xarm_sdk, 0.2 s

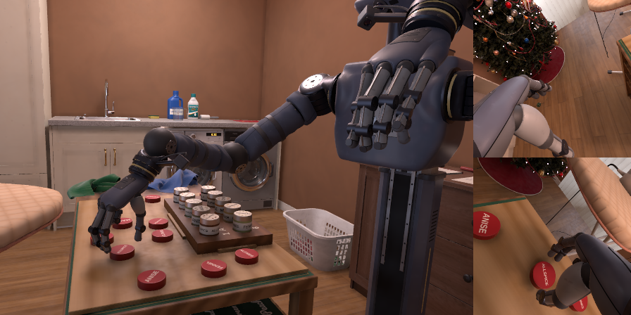R 691 -234 43, 0 0 -100, 99 14 0, 59, tips 15 10 124, 24 84 126, 6 84 125, -10 41 66, -21 39 60. L 545 225 302, 0 0 -100, -100 0 0, 96, tips 15 12 123, 21 -106 124, 4 -106 125, -13 -107 122, -28 -104 102. Base. Camera 956 428 334, -64 -75 -16, -76 65 4
right.set_servo_cartesian([690.9, -234.1, 43.2, -179.9, 0.0, 97.9])
right.set_gripper_position(520)
right.move_thumb(14.7, 9.9, 124.5)
right.move_index(23.8, 83.7, 125.6)
right.move_middle(6.3, 83.6, 125.4)
right.move_ring(-9.7, 40.5, 66.1)
right.move_little(-21.4, 38.9, 59.7)
left.set_servo_cartesian([544.9, 225.2, 301.6, 180.0, 0.0, -90.0])
left.set_gripper_position(850)
left.move_thumb(15.1, 12.0, 123.1)
left.move_index(21.1, -105.7, 124.2)
left.move_middle(4.0, -106.2, 125.3)
left.move_ring(-12.5, -106.9, 121.6)
left.move_little(-28.1, -104.4, 102.2)
base.move(0.0, 0.0, 0.0)

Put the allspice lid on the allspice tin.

right.set_servo_cartesian([690.8, -235.1, 33.1, -180.0, 0.0, 97.9])
right.set_gripper_position(440)
right.move_thumb(14.7, 14.9, 124.5)
right.move_index(23.8, 78.7, 125.7)
right.move_middle(6.3, 78.6, 125.4)
right.move_ring(-9.7, 40.6, 65.4)
right.move_little(-21.6, 38.8, 59.4)
base.move(-0.1, 0.0, 0.0)
